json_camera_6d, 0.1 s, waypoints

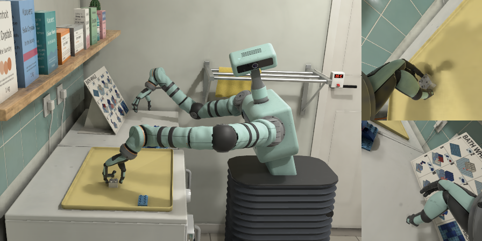R -204 -59 2187, -3 95 30, -85 13 -51, 64, tips 13 1 104, 18 78 105, 3 78 105. L -240 216 1472, -4 96 29, 100 2 6, 23, tips 13 -15 104, 13 -64 105, 5 -37 63. Base. Camera 1527, 4 -95 -30
{"right": {"position": [-0.204, -0.059, 2.187], "rotation": [0.526, 0.268, -0.807, -0.850, 0.134, -0.510], "gripper": 0.064, "thumb": [0.013, 0.001, 0.104], "index": [0.018, 0.078, 0.105], "middle": [0.003, 0.078, 0.105]}, "left": {"position": [-0.240, 0.216, 1.472], "rotation": [-0.049, -0.295, 0.954, 0.998, 0.022, 0.057], "gripper": 0.023, "thumb": [0.013, -0.015, 0.104], "index": [0.013, -0.064, 0.105], "middle": [0.005, -0.037, 0.063]}, "base": [0.000, 0.000, 0.000]}

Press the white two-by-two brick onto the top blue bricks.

{"right": {"position": [-0.204, -0.059, 2.188], "rotation": [0.526, 0.267, -0.807, -0.850, 0.133, -0.510], "gripper": 0.064, "thumb": [0.012, 0.000, 0.104], "index": [0.018, 0.077, 0.106], "middle": [0.003, 0.078, 0.105]}, "left": {"position": [-0.240, 0.217, 1.472], "rotation": [-0.043, -0.301, 0.953, 0.998, 0.027, 0.054], "gripper": 0.014, "thumb": [0.013, -0.023, 0.103], "index": [0.014, -0.056, 0.104], "middle": [0.005, -0.037, 0.061]}, "base": [0.000, 0.000, 0.000]}
